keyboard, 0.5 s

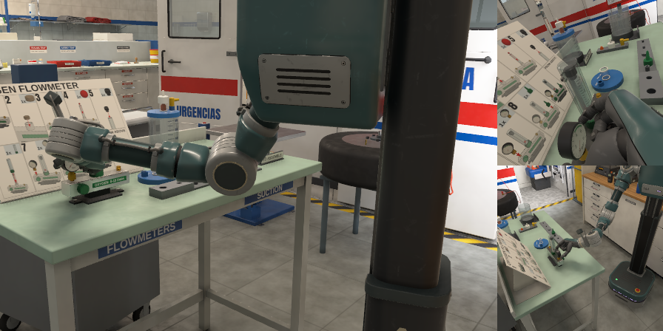R -406 291 1132, -63 55 55, 65 -1 76, 37, tips 15 11 124, 15 83 126, 6 43 73, -10 41 64, -22 40 57. Base. Camera 395, 1 25 97, 100 -2 0

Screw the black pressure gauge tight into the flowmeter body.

> d12 r5 s14 k3 q10 l14
